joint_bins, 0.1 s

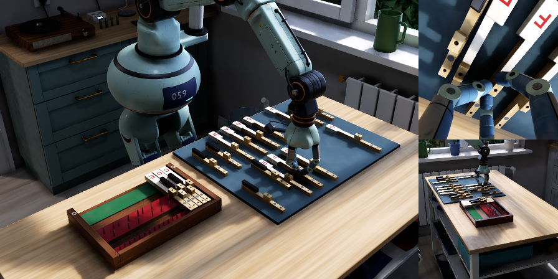R joints 1 60 67 0 48 -91, 622 -14 40, 0 0 -100, 1 100 0, 10, tips 0 -3 144, 18 8 146, -15 5 146. Torso joints 307. Base. Camera 1322 -957 837, -64 56 -52, 66 75 -1

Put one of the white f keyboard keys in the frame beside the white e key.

128 128 128 128 128 128 0 128 128 128 128 128 128 128 128 128 128 128 128 128
